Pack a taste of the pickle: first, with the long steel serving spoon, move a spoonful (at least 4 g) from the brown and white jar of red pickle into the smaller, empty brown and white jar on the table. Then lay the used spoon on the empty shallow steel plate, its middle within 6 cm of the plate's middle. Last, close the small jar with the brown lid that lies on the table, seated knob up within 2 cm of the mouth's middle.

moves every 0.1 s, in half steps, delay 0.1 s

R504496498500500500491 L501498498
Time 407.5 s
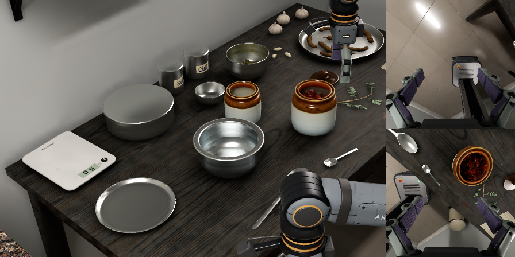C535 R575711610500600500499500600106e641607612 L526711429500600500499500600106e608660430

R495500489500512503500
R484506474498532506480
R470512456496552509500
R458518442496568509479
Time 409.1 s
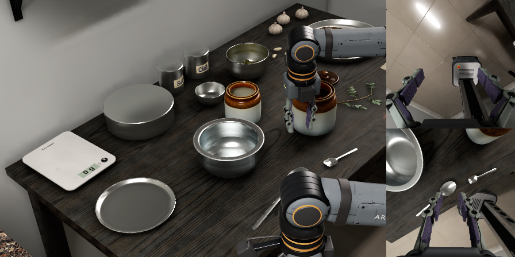C535 R543725573502600510599497511036e626662564 L526711429500600500499500600106e608660430

R436518401522580494500
R438516398526580494500
R447510399527576497500
R452506406527568500500
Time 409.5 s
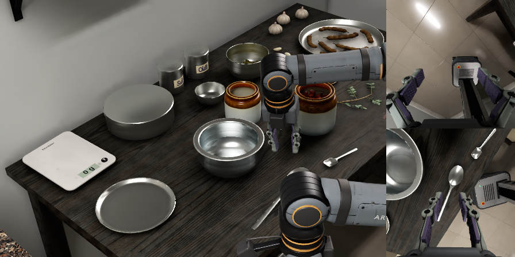C535 R533729557513597519594494466036e609660546 L526711429500600500499500600106e608660430

R466502428520550503500
R482500457513530502500
R496498482 L504498501
hold
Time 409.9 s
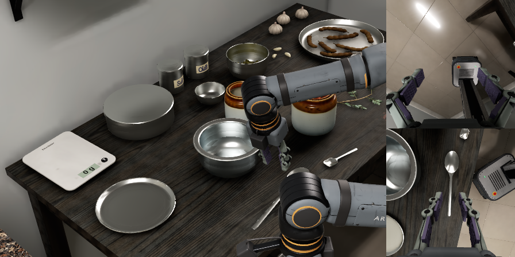C535 R528730546519595525581500442036e596653535 L526712429500600500499500600106e608660430

hold
hold
R503500500
R503508500e494506501 L501508498e496508499
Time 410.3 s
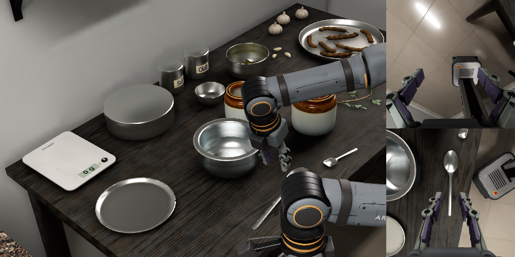C535 R528730546518595525581500441036e595652535 L527711429500600500499500600106e608660430

R503522500e494522501 L501522498e496522499
R502540501e494538501 L503542500e496540499
R502558501e492546501 L502558501e496550499
R502564501e490550500 L502564501e497556500
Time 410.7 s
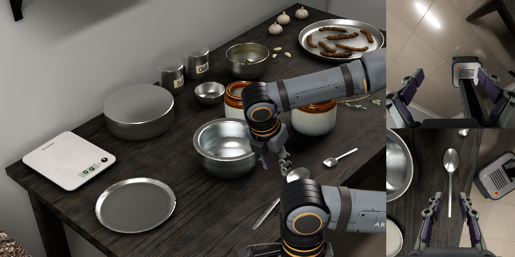C535 R527736546518595525581500441036e595657535 L527717429500600500499500600106e608665430

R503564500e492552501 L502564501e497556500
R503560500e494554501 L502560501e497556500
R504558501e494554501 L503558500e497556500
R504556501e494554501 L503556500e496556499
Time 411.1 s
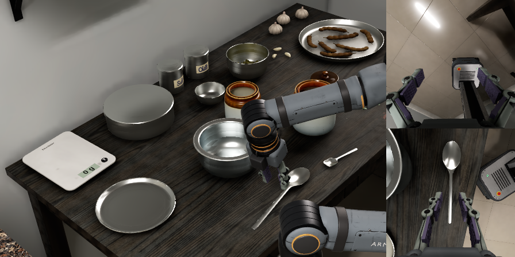C535 R527746546518595525581500441036e595667535 L526728429500600500499500600106e608675430

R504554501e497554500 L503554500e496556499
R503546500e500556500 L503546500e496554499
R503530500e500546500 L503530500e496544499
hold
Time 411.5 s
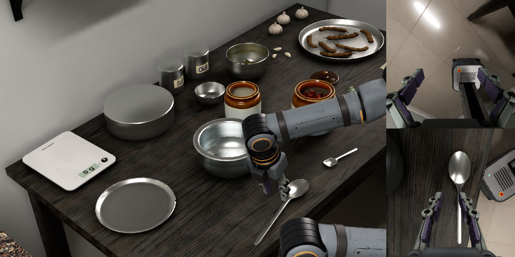C535 R528754546518595525581500441036e595674535 L526735429500600500499500600106e608682430

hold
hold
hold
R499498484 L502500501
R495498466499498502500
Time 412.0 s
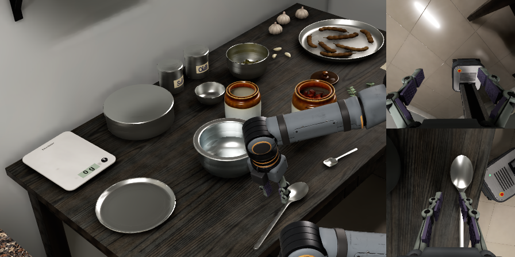C535 R528755546518595525581500441036e596678535 L527736429500600500499500600106e608685430

R492498442499494502500
R493496428499492502500
R494496426500492500500
R494494436500494500500
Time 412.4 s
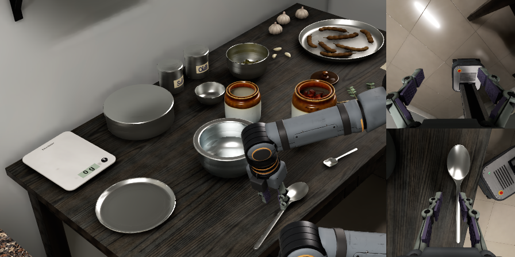C535 R526755539517595525582500443036e594676531 L526736429500600500499500600106e608685430

R498496459
hold
hold
hold
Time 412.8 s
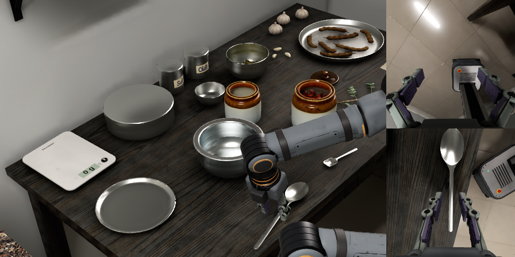C535 R525755531517595526584500445036e593674527 L526736429500600500499500600106e608685430

hold
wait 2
R504496501
hold
hold
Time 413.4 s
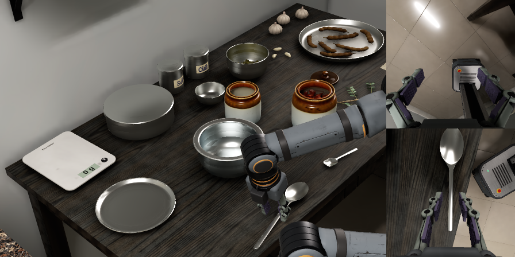C535 R526755530517595526584500445036e593674526 L526736429500600500499500600106e608685430

R504496501
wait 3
R504500501
R504504501
R504508501500498500500
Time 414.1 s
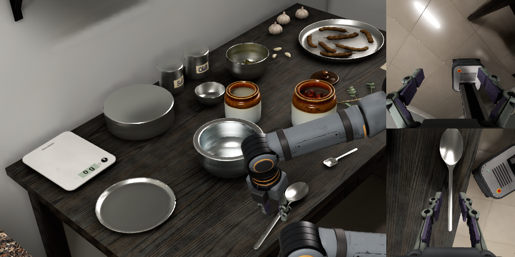C535 R526755530517595526584500445036e593675526 L526736429500600500499500600106e608685430

R503510502
R503512502
R503512502
R503512502
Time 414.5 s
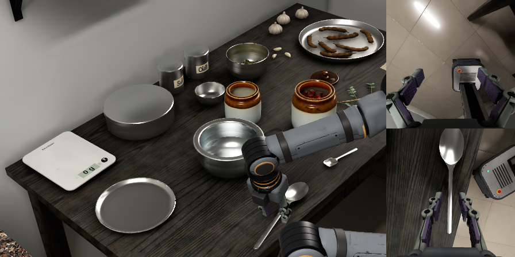C535 R526757531517595526584500446036e593674527 L526736429500600500499500600106e608685430

R503514502
R504514501
R504514501
R503512500
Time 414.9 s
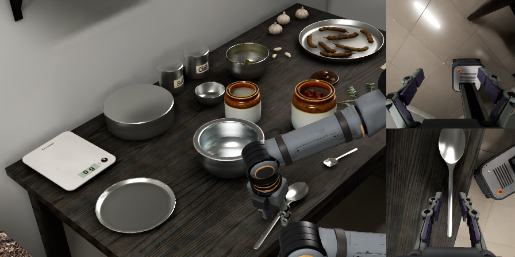C535 R526759531517595526584500446036e591673527 L526736429500600500499500600106e608685430

R502512501
R504496501
hold
hold
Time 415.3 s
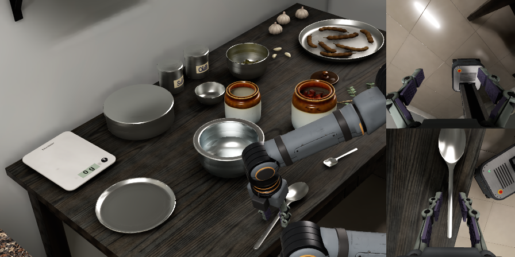C535 R526760531517595526584500446036e589671527 L527736429500600500499500600106e608685430

hold
hold
hold
R503496500
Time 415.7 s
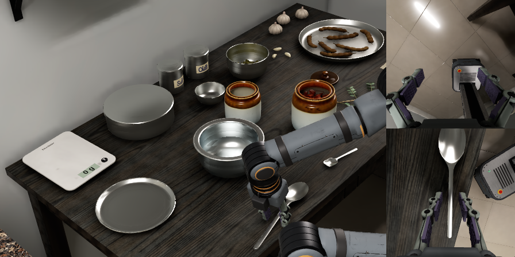C535 R526760531517595526584500446036e591672527 L526736429500600500499500600106e608685430

R502496501500500500464
hold
hold
hold
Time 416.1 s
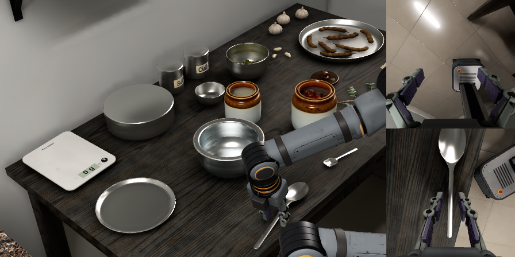C535 R526760531517595526584500446021e590672527 L526737429500600500499500600106e608685430

hold
hold
hold
hold
R505474521492500497500
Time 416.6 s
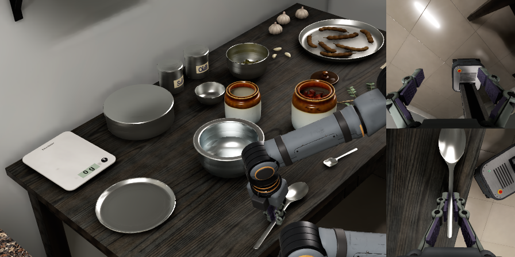C535 R526760531517595526584500446009e590672527 L526736429500600500499500600106e608685430

R505450541483502493500
R510424564473502493500
R517406579465500494500
R524396592457494501500
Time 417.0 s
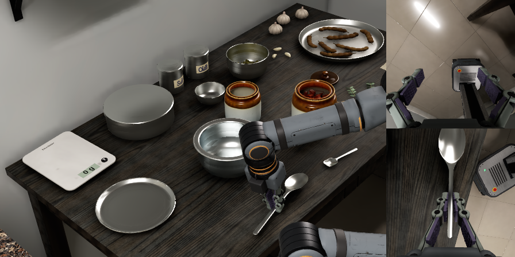C535 R526752537519597517583493445009e593676531 L526737429500600500499500600106e608685430

R531390597452492505500
R537390599451488509500
R540390594453486513500
R544392589458484514500
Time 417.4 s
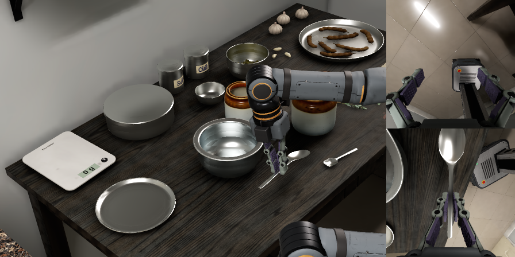C535 R530736552516598492586483452009e602681549 L526736429500600500499500600106e608685430

R547394584462482514500
R551394582465480514500
R554392582466480512500
R557390584466478510500
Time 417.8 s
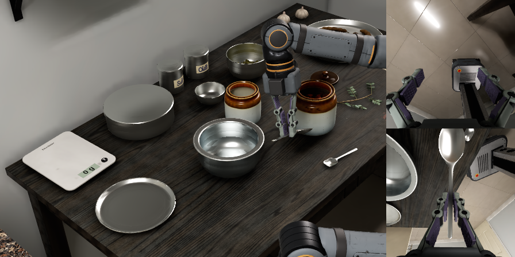C535 R537719566509596473592482464009e611678572 L526736429500600500499500600106e608685430

R560390588466476510500
R564396596466474512500
R568408607465472514500
R576432620464472518500
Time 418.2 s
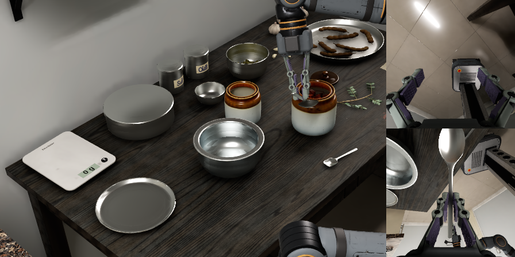C535 R546703581508590457597482481009e621665593 L526736430500600500499500600106e608685430

R578456627462472524500
R573482617466478530500
R560500598472484529500
R541504562483490523500
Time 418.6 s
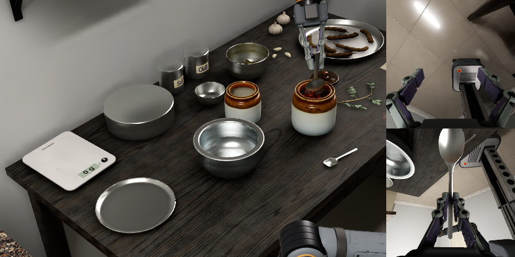C535 R558697600504580440600493498009e632645608 L527736430500600500499500600106e608685430

R522502531
hold
hold
R505498496500500500500
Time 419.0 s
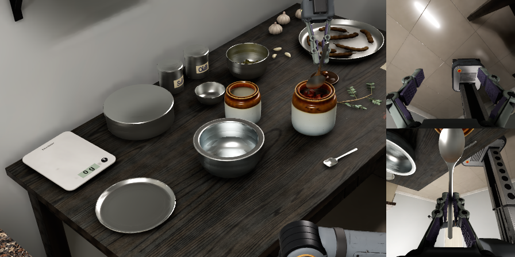C535 R561698606500577436600500501009e634640610 L526736429500600500499500600106e608685430

hold
R506508499501500498500
R507524500506500499500
R508540503508502499500
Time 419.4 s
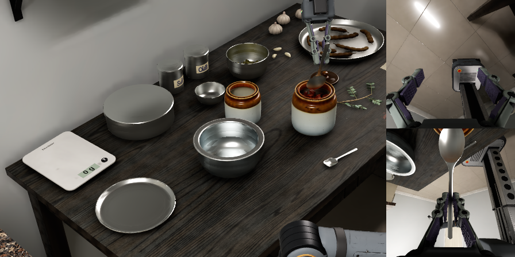C535 R561699607501577436600500501009e634640610 L526736430500600500499500600106e608685430

R507552508
R505556511
R503554510504500501500
R502548507506500499500
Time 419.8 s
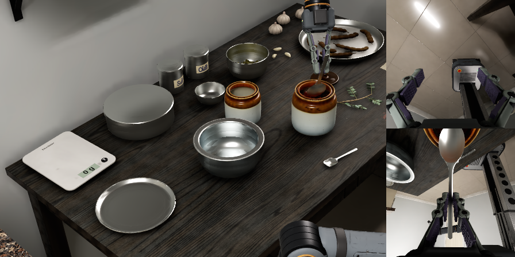C535 R562707608501579438600500500009e634646608 L526736429500600500499500600106e608685430

R504540505507500500500
R504532505507500500500
R505530504509500501500
R503528502510500500500
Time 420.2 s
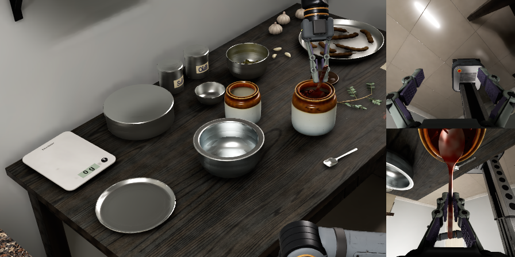C535 R562714609501581441600500500009e632651605 L526736429500600500499500600106e608685430

R503528502510500500500
R502526501513500499500
R502524501514500501500
R502524501517500500500
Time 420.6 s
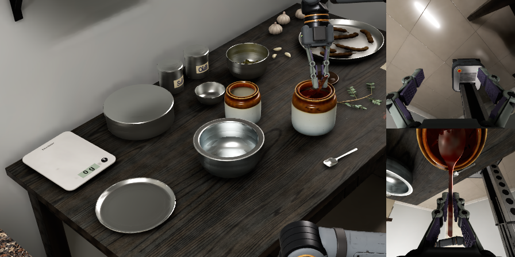C535 R562719610501584446600499501009e632653604 L526736429500600500499500600106e608685430

R504520501520500500500
R504518501523500499500
R504516501523500499500
R504514501520500500500
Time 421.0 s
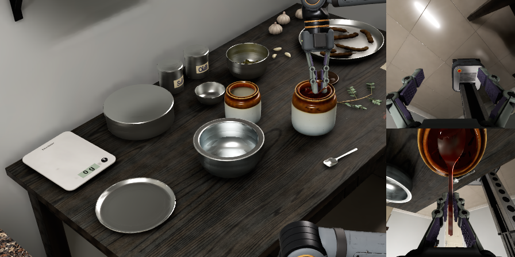C535 R562722610501589455600499501009e634653604 L526736429500600500499500600106e608685430

hold
hold
hold
hold
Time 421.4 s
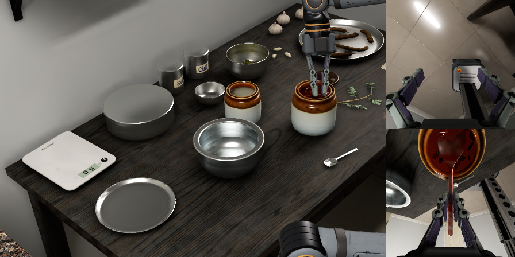C535 R562724610501592461600500501009e636652605 L526736429500600500499500600106e608685430

hold
hold
hold
hold
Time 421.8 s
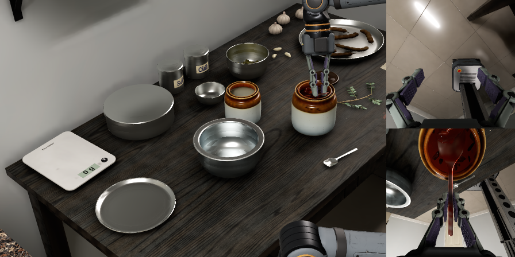C535 R562724610501592461600500501009e636652605 L526736429500600500499500600106e608685430

hold
hold
hold
hold
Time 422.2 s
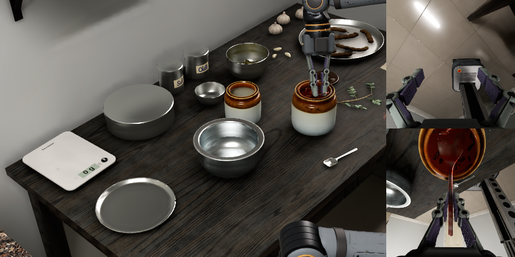C535 R562724610501592461600500501009e636652605 L526736429500600500499500600106e608685430

hold
hold
hold
hold
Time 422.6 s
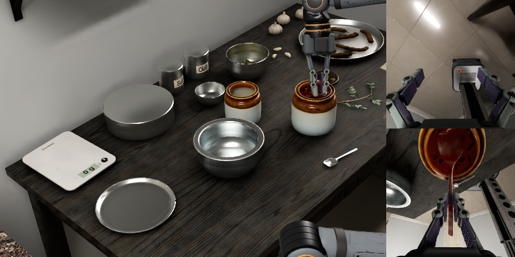C535 R562724610501592461600500501009e636652605 L526736429500600500499500600106e608685430

hold
hold
hold
hold
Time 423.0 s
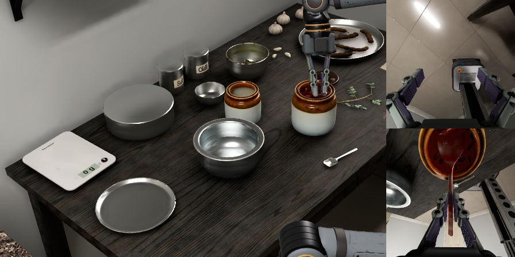C535 R562724610501592461600500501009e636652605 L526736429500600500499500600106e608685430

hold
hold
hold
hold
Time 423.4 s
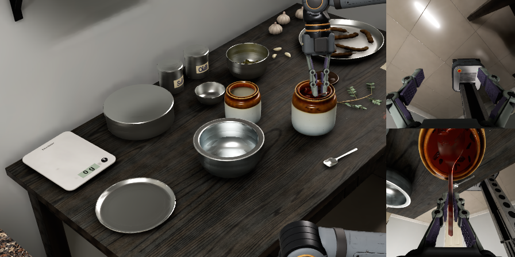C535 R562724610501592461600500501009e636652605 L526736429500600500499500600106e608685430

hold
hold
hold
hold
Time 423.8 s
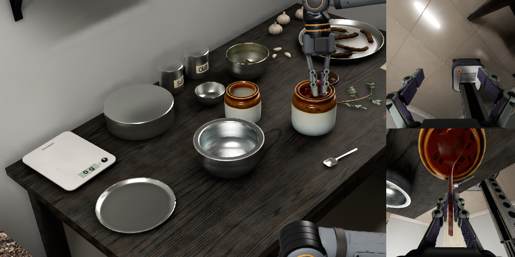C535 R562724610501592461600500501009e636652605 L526736429500600500499500600106e608685430

hold
hold
hold
hold
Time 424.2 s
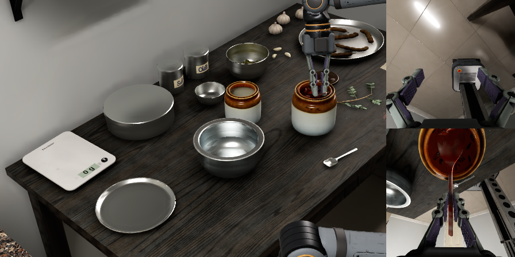C535 R562724610501592461600500501009e636652605 L526736429500600500499500600106e608685430

hold
hold
hold
hold
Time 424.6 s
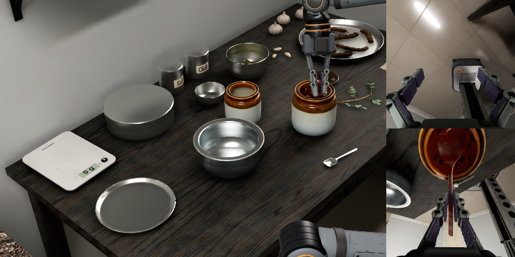C535 R562724610501592461600500501009e636652605 L526736429500600500499500600106e608685430

hold
hold
hold
hold
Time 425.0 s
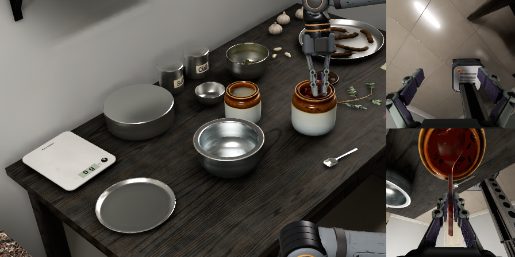C535 R562724610501592461600500501009e636652605 L526736429500600500499500600106e608685430

hold
hold
hold
hold
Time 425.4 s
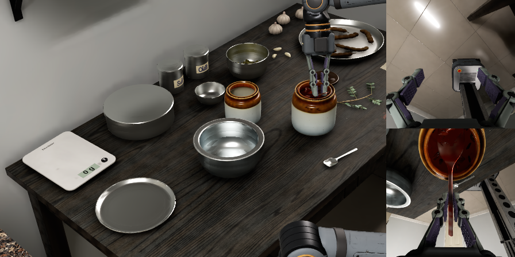C535 R562724610501592461600500501009e636652605 L526736429500600500499500600106e608685430

R501496491507506500500
R499496482512512501500
R498496476516516502500
R497496473518518503500
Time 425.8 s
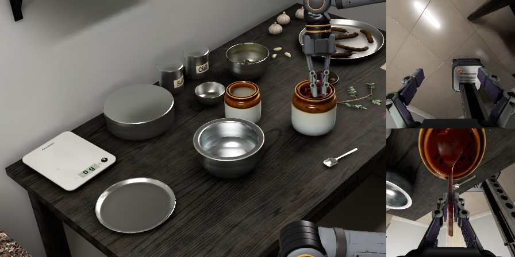C535 R561724608498594466600500497009e638648607 L526736430500600500499500600106e608685430

R497494470516518505500
R495494469518518506500
R494496468521518505500
R492498467524518505500
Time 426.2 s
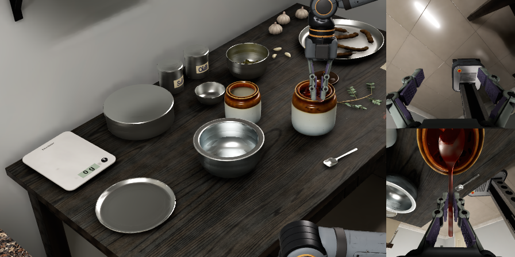C535 R560724605494597475599503488008e640642609 L526736430500600500499500600106e608685430

R492502467525518506500
R489506467530518507500
R490510470532518506500
R487510473534516508500
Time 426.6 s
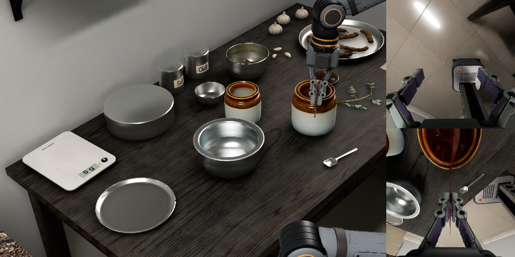C535 R559725600489599491597509479002e641639610 L526736429500600500499500600106e608685430

R488512479537514507500
R490510483541512508500
R492510487542510506500
R495508489543506502500
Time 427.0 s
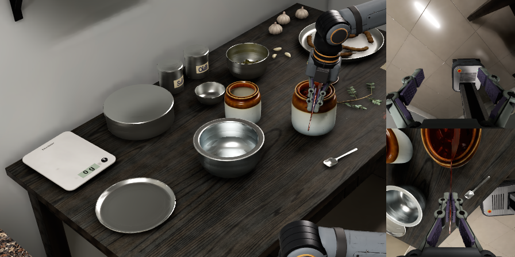C535 R556728597485598515595518475002e644658602 L526736430500600500499500600106e608685430

R499508492543504499500
R500508493541502498500
hold
R505502496517500497500
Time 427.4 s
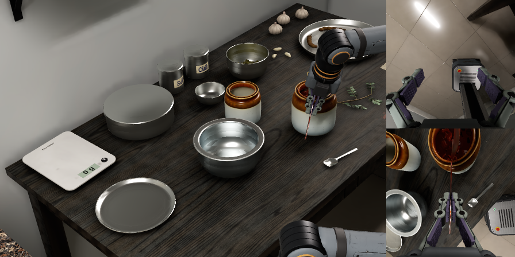C535 R556729596485593534594523477002e645671591 L526736429500600500499500600106e608685430

R504498498
R503498500503500500500
hold
hold
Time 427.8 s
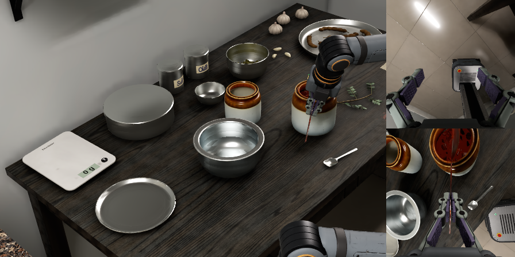C535 R556730596486591538595524478002e645676586 L526736429500600500499500600106e608685430

hold
hold
hold
hold
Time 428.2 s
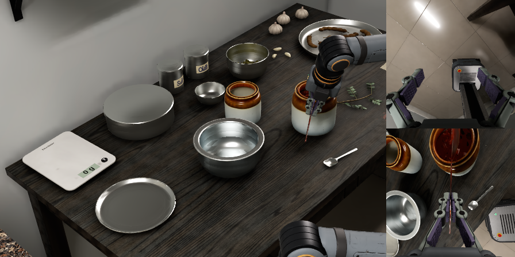C535 R556730596486591538595524478002e645676586 L526736429500600500499500600106e608685430

hold
hold
hold
hold
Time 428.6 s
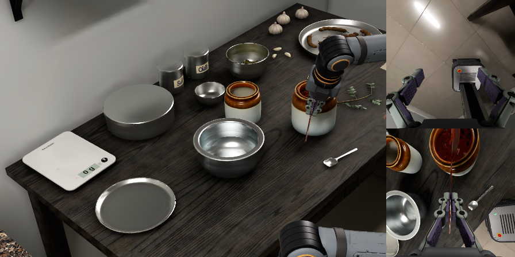C535 R556730596486591538595524478002e645676586 L526736429500600500499500600106e608685430

hold
hold
hold
hold
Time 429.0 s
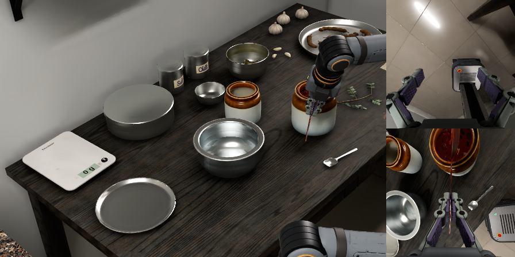C535 R556730596486591538595524478002e645676586 L526736429500600500499500600106e608685430

hold
hold
hold
hold
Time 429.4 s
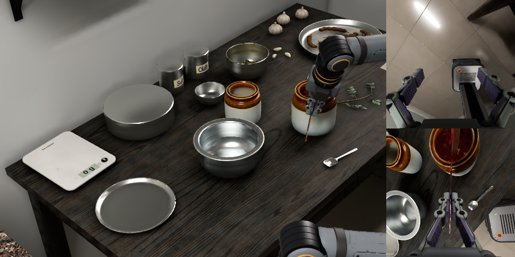C535 R556730596486591538595524478002e645676586 L526736429500600500499500600106e608685430

hold
hold
hold
hold
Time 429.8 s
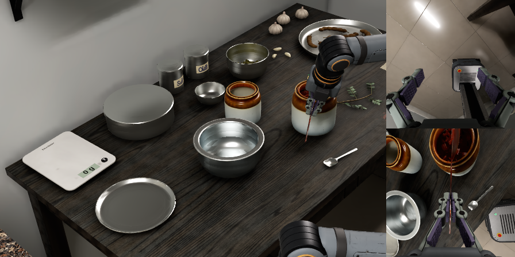C535 R556730596486591538595524478002e645676586 L526736429500600500499500600106e608685430

hold
hold
hold
hold
